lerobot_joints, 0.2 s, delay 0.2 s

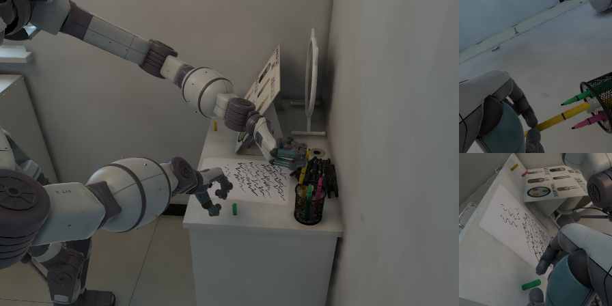R joints 82 60 -102 114 17 -22 26, 621 -167 56, 42 -2 -91, 41 90 16, 12, tips 24 35 133, 26 81 135, 8 54 93. L joints 70 22 -73 82 -17 -4 -9, 861 -162 206, 95 -26 -15, 26 96 -7, 0, tips 24 -45 133, 27 -69 135, 9 -55 80. Torso joints 512. Base. Camera 612 -1067 864, 3 82 -57, 100 -5 -2
{"right_j1.pos": 82.1, "right_j2.pos": 59.9, "right_j3.pos": -101.5, "right_j4.pos": 114.1, "right_j5.pos": 17.3, "right_j6.pos": -21.9, "right_j7.pos": 25.5, "right_grip.pos": 10, "right_thumb_x.pos": 23.7, "right_thumb_y.pos": 35.3, "right_thumb_z.pos": 132.7, "right_index_x.pos": 25.7, "right_index_y.pos": 81.4, "right_index_z.pos": 135.3, "right_middle_x.pos": 8.0, "right_middle_y.pos": 54.3, "right_middle_z.pos": 93.0, "left_j1.pos": 70.4, "left_j2.pos": 21.7, "left_j3.pos": -72.6, "left_j4.pos": 82.1, "left_j5.pos": -17.3, "left_j6.pos": -3.5, "left_j7.pos": -9.0, "left_grip.pos": 0, "left_thumb_x.pos": 23.9, "left_thumb_y.pos": -44.8, "left_thumb_z.pos": 133.2, "left_index_x.pos": 27.2, "left_index_y.pos": -69.4, "left_index_z.pos": 135.4, "left_middle_x.pos": 9.0, "left_middle_y.pos": -55.1, "left_middle_z.pos": 79.9, "t1.pos": 512.5, "forward.pos": 0.0, "left.pos": 0.0, "turn_left.pos": 0.0}

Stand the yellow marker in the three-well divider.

{"right_j1.pos": 82.1, "right_j2.pos": 59.9, "right_j3.pos": -101.5, "right_j4.pos": 114.1, "right_j5.pos": 17.3, "right_j6.pos": -21.9, "right_j7.pos": 25.5, "right_grip.pos": 10, "right_thumb_x.pos": 23.7, "right_thumb_y.pos": 35.1, "right_thumb_z.pos": 132.8, "right_index_x.pos": 25.4, "right_index_y.pos": 81.4, "right_index_z.pos": 135.2, "right_middle_x.pos": 8.0, "right_middle_y.pos": 54.3, "right_middle_z.pos": 93.1, "left_j1.pos": 61.8, "left_j2.pos": 18.6, "left_j3.pos": -62.1, "left_j4.pos": 79.1, "left_j5.pos": -23.9, "left_j6.pos": 2.3, "left_j7.pos": -14.6, "left_grip.pos": 0, "left_thumb_x.pos": 24.2, "left_thumb_y.pos": -47.9, "left_thumb_z.pos": 132.1, "left_index_x.pos": 27.8, "left_index_y.pos": -66.0, "left_index_z.pos": 133.5, "left_middle_x.pos": 9.0, "left_middle_y.pos": -55.2, "left_middle_z.pos": 80.1, "t1.pos": 512.3, "forward.pos": -0.1, "left.pos": 0.0, "turn_left.pos": 0.0}
